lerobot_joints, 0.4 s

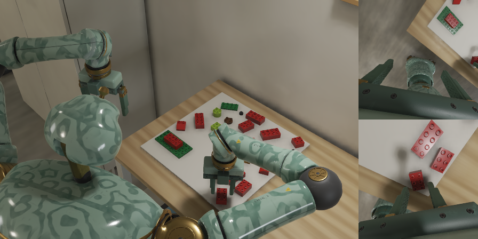R joints 128 53 -114 125 -112 91 25, 461 -224 819, 0 1 -100, 28 -96 -1, 43. L joints 149 34 -100 105 164 -116 108, 467 134 1037, 0 0 -100, 0 -100 0, 110. Torso joints 155. Base. Camera -300 -442 1822, 67 31 -67, 38 -92 -4
{"right_j1.pos": 127.9, "right_j2.pos": 53.3, "right_j3.pos": -114.0, "right_j4.pos": 124.8, "right_j5.pos": -111.6, "right_j6.pos": 91.4, "right_j7.pos": 24.9, "right_grip.pos": 39, "left_j1.pos": 148.9, "left_j2.pos": 34.2, "left_j3.pos": -100.2, "left_j4.pos": 105.0, "left_j5.pos": 164.2, "left_j6.pos": -115.9, "left_j7.pos": 107.9, "left_grip.pos": 100, "t1.pos": 155.2, "forward.pos": 0.0, "left.pos": 0.0, "turn_left.pos": 0.0}

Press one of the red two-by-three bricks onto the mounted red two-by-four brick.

{"right_j1.pos": 127.8, "right_j2.pos": 53.7, "right_j3.pos": -114.4, "right_j4.pos": 125.4, "right_j5.pos": -112.3, "right_j6.pos": 91.4, "right_j7.pos": 25.7, "right_grip.pos": 39, "left_j1.pos": 148.9, "left_j2.pos": 34.1, "left_j3.pos": -100.2, "left_j4.pos": 105.0, "left_j5.pos": 164.2, "left_j6.pos": -116.0, "left_j7.pos": 107.9, "left_grip.pos": 100, "t1.pos": 155.2, "forward.pos": 0.0, "left.pos": 0.0, "turn_left.pos": 0.0}
